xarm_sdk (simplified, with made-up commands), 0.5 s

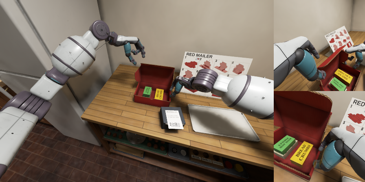R 685 -251 94, 8 31 -95, 98 -22 1, 23, tips 24 27 153, 22 87 154, 9 54 92. L 786 -31 287, -14 -45 -88, -66 70 -26, 34, tips 21 -21 153, 21 -95 155, 9 -54 93. Base. Head -2 44. Camera 190 -2 593, 72 -2 -70, -3 -100 0
right.set_servo_cartesian([684.6, -250.9, 94.3, 179.6, -18.8, 77.3])
right.set_gripper_position(166)
right.move_thumb(24.1, 26.7, 152.8)
right.move_index(22.4, 86.9, 153.7)
right.move_middle(8.8, 53.8, 91.5)
left.set_servo_cartesian([786.5, -31.0, 287.5, -163.6, -23.4, -143.5])
left.set_gripper_position(242)
left.move_thumb(21.4, -20.5, 153.3)
left.move_index(21.2, -95.4, 154.9)
left.move_middle(8.8, -54.1, 92.9)
base.move(0.0, 0.0, 0.0)
head.move(-1.6, 44.5)

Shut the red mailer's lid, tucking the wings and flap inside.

right.set_servo_cartesian([686.7, -248.9, 74.4, 178.9, -18.3, 77.3])
right.set_gripper_position(182)
right.move_thumb(21.9, 25.8, 153.5)
right.move_index(21.5, 89.3, 154.9)
right.move_middle(8.8, 53.8, 91.6)
left.set_servo_cartesian([811.5, -13.3, 283.9, -169.8, -33.5, -153.6])
left.set_gripper_position(246)
left.move_thumb(21.6, -20.1, 153.3)
left.move_index(21.8, -95.8, 154.8)
left.move_middle(8.8, -54.5, 92.4)
